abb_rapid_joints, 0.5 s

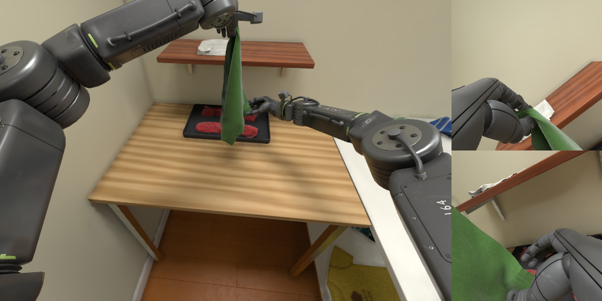R joints 91 13 -128 40 33 28 153, 743 -16 1085, 0 91 -41, 100 -1 0, 40, tips 13 13 105, 18 66 106, 3 66 105, -10 66 102, -23 68 92. L joints 106 21 -84 76 44 -63 64, 710 46 1332, 54 -7 -84, -84 1 -55, 0, tips 15 -43 101, 19 -47 107, 3 -37 102, -10 -38 102, -23 -40 92. Torso joints 798. Base. Head 6 45. Camera 137 8 1471, 71 7 -71, 10 -100 0
T_ROB_R: MoveAbsJ [90.9,12.6,-127.9,39.8,32.9,27.7,152.6], vmax, fine, tool0;
T_ROB_R: g_MoveTo 39.8;
T_ROB_R: Set_thumb [12.7,13.3,104.6];
T_ROB_R: Set_index [17.7,65.8,105.7];
T_ROB_R: Set_middle [3.2,65.6,105.2];
T_ROB_R: Set_ring [-10.2,66.3,102.3];
T_ROB_R: Set_little [-23.2,67.8,91.7];
T_ROB_L: MoveAbsJ [106.5,20.9,-83.8,75.9,44.2,-63.0,63.8], vmax, fine, tool0;
T_ROB_L: g_MoveTo 0.0;
T_ROB_L: Set_thumb [14.5,-43.2,100.7];
T_ROB_L: Set_index [19.3,-47.2,106.6];
T_ROB_L: Set_middle [3.4,-37.0,102.0];
T_ROB_L: Set_ring [-10.4,-38.0,101.9];
T_ROB_L: Set_little [-22.8,-40.2,91.6];
Set_torso [798.2];
Set_base [0.0,0.0,0.0];
Set_head [5.6,44.6];

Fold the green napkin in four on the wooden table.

T_ROB_R: MoveAbsJ [90.1,12.1,-126.7,39.3,31.8,27.1,152.8], vmax, fine, tool0;
T_ROB_R: g_MoveTo 39.6;
T_ROB_R: Set_thumb [12.8,13.1,104.6];
T_ROB_R: Set_index [17.8,65.7,105.7];
T_ROB_R: Set_middle [3.2,65.9,105.1];
T_ROB_R: Set_ring [-10.3,66.6,102.3];
T_ROB_R: Set_little [-23.1,68.1,91.7];
T_ROB_L: MoveAbsJ [106.3,21.0,-83.9,76.1,44.0,-63.0,64.0], vmax, fine, tool0;
T_ROB_L: Set_thumb [16.7,-60.5,90.2];
T_ROB_L: Set_index [15.9,-27.0,97.5];
T_ROB_L: Set_middle [3.7,-35.2,100.9];
T_ROB_L: Set_ring [-10.4,-37.9,101.9];
T_ROB_L: Set_little [-22.7,-40.2,92.2];
Set_torso [799.6];
Set_head [5.6,44.8];
